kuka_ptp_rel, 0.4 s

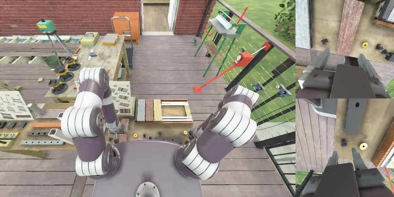R joints 42 37 50 110 -1 -18 -151, 219 -329 68, 1 0 -100, 94 34 1, 46. L joints 3 32 41 127 0 -20 -2, 251 199 120, 1 0 -100, 2 -100 0, 94. Torso joints 879. Base. Head 0 55. Camera 14 -1 904, 57 0 -82, 0 -100 0

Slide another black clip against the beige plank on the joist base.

R: PTP_REL {A1 -1.34, A2 5.91, A3 1.86, A4 -5.01, A5 1.30, A6 -2.99, A7 0.61}
R: GRIP(29.8)
